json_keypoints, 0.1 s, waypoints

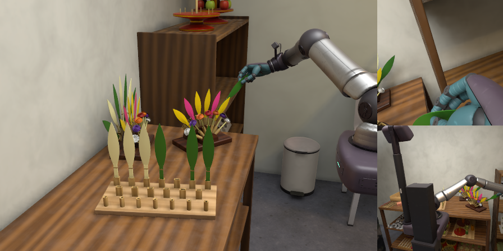R 525 -506 222, 47 64 -60, 84 -53 9, 0, tips 17 43 123, 22 56 123, 4 54 121, -10 40 67, -22 39 60. Base. Camera 286 1084 619, 27 -89 -35, -96 -29 -1
{"arm": {"points": [468.0, -583.5, 294.2, 516.6, -500.9, 221.2, 533.4, -511.6, 223.1], "thumb": [16.7, 43.0, 122.8], "index": [22.0, 55.6, 123.1], "middle": [4.3, 53.7, 120.9], "ring": [-9.8, 40.1, 66.6], "little": [-21.6, 39.3, 60.1]}, "base": [0.0, 0.0, 0.000]}

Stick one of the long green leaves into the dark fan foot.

{"arm": {"points": [477.4, -570.0, 280.4, 526.0, -487.4, 207.4, 542.8, -498.1, 209.3], "thumb": [17.9, 66.4, 110.7], "index": [20.7, 44.8, 118.3], "middle": [4.8, 44.4, 115.7], "ring": [-9.9, 40.1, 66.8], "little": [-21.4, 39.3, 60.2]}, "base": [0.2, 0.4, 0.000]}
